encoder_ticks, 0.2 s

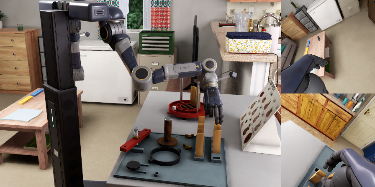R joints 90 55 -62 64 9 -94 99, 252 -731 177, 10 -10 -99, -73 -68 0, 19, tips 15 30 124, 24 64 125, 6 64 126, -10 40 66, -21 39 60. L joints 45 9 17 134 0 -110 -1, 238 449 255, 0 -9 -100, -48 -87 8, 96, tips 15 12 123, 21 -106 124, 4 -106 125, -13 -107 122, -28 -104 102. Torso joints 699. Base. Camera -802 -1464 715, 61 72 -32, 76 -65 -1
3077,2673,1344,2776,2147,983,3176,19,15,30,124,24,64,125,6,64,126,-10,40,66,-21,39,60,2561,2147,2246,3576,2051,791,2041,96,15,12,123,21,-106,124,4,-106,125,-13,-107,122,-28,-104,102,699,0,0,2048

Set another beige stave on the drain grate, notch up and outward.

3064,2674,1336,2716,2147,1010,3223,19,15,31,124,24,64,125,6,64,125,-10,40,66,-21,39,60,2561,2146,2246,3575,2051,792,2041,96,15,12,123,21,-106,124,4,-106,125,-13,-107,122,-28,-104,102,699,0,0,2048
